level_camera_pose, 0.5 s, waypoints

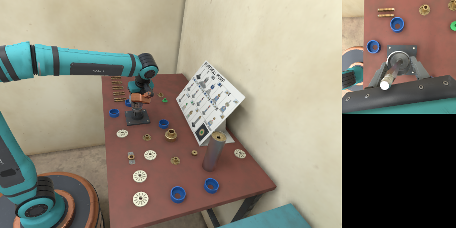R -116 505 802, -20 93 32, 85 0 53, 57. Camera 624, 6 58 81, 99 -11 0
R471626450480593532585500553057

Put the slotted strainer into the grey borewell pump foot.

R471637450480593532585500553052
